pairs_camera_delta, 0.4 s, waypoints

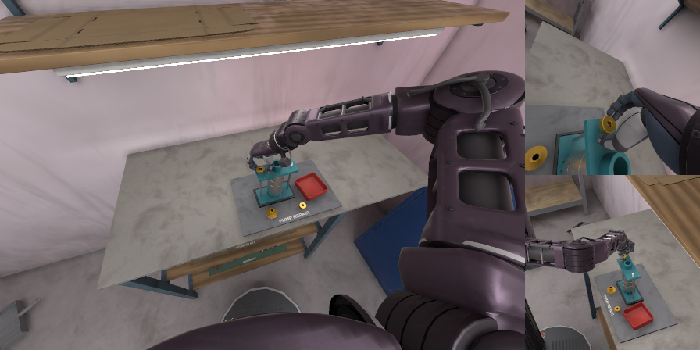R -5 -22 566, 1 62 79, -92 -30 25, 32, tips 13 17 104, 20 62 105, 5 61 105, -9 34 51, -18 34 45. Base. Head -7 52. Camera 1522, 0 -62 -78

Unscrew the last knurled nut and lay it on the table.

position x=+0 y=+1 z=-1 rotation rx=-0.2 ry=+22.8 rz=+28.9 grip=-1 thumb thumb_x=+0 thumb_y=+0 thumb_z=+0 index index_x=+0 index_y=-1 index_z=+0 middle middle_x=+0 middle_y=+1 middle_z=+0 ring ring_x=+0 ring_y=+0 ring_z=+3 little little_x=+0 little_y=+0 little_z=+2 | base forward=+0 left=+0 turn_left=+0.0
